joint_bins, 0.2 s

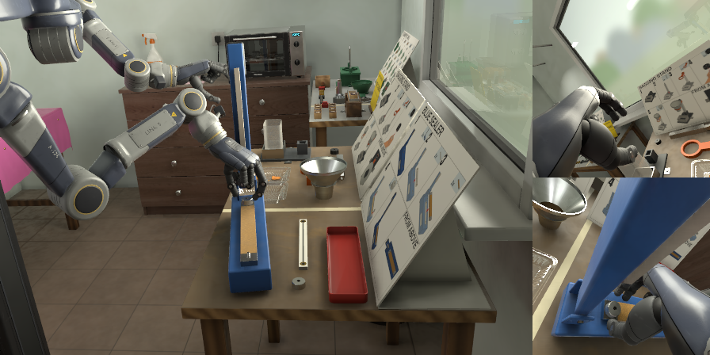R joints -51 32 11 77 -38 -89 57, 494 55 95, 0 0 -100, 93 -37 0, 36, tips 15 21 124, 24 73 125, 6 73 125, -10 41 66, -22 39 60. L joints 93 99 -130 129 -37 -56 129, 452 379 273, 68 18 -71, -68 -18 -71, 48, tips 15 -15 124, 24 -78 125, 6 -79 125, -10 -40 66, -21 -39 59. Torso joints 635. Base. Camera 511 -1008 554, 3 93 -37, 100 -6 -7

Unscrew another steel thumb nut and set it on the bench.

128 126 128 125 128 132 131 75 128 130 128 128 126 128 128 126 128 128 128 128 128 128 128 128 128 128 128 128 128 128 128 128 128 128 128 128 128 128 128 128 128 128 128 128 128 128 128 128 128 128
